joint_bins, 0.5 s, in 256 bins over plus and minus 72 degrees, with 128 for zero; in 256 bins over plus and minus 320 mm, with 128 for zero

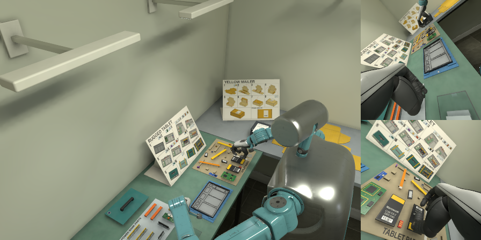R joints 24 68 -34 137 30 -77 70, 415 -300 67, 1 4 -100, 98 -20 0, 9, tips 17 30 106, 18 64 108, 6 43 74. L joints 77 64 -85 109 93 -46 -26, 459 219 70, 0 0 -100, -43 90 0, 0, tips 21 -44 80, 18 -47 124, 6 -43 74. Torso joints 292. Base. Camera 14 922 1145, 46 -70 -55, -84 -54 -2

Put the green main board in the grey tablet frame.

155 103 107 125 127 110 116 25 128 128 128 128 128 128 128 128 128 128 128 128 128 128 128 128 0 128 128 128 128 128 128 128 128 128 128 128 128 128
